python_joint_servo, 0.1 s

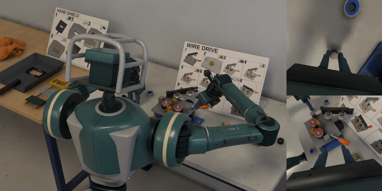R joints 78 56 -76 105 -89 61 -11, 515 -162 155, 31 49 -82, 85 -53 0, 45. L joints 67 23 -63 58 -117 93 23, 597 208 32, 1 0 -100, -11 -99 0, 27. Torso joints 379. Base. Camera -995 -629 1268, 74 37 -56, 41 -91 -6
right.servo_j([1.361, 0.971, -1.332, 1.836, -1.562, 1.059, -0.189])
right.gripper.move(0.045)
left.servo_j([1.177, 0.408, -1.092, 1.011, -2.050, 1.623, 0.395])
left.gripper.move(0.027)
torso.move(0.379)
base.move(0.000, 0.000, 0.000)

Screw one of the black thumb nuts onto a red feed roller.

right.servo_j([1.360, 0.972, -1.332, 1.836, -1.561, 1.059, -0.190])
left.servo_j([1.217, 0.395, -1.055, 1.086, -2.039, 1.723, 0.683])
left.gripper.move(0.000)
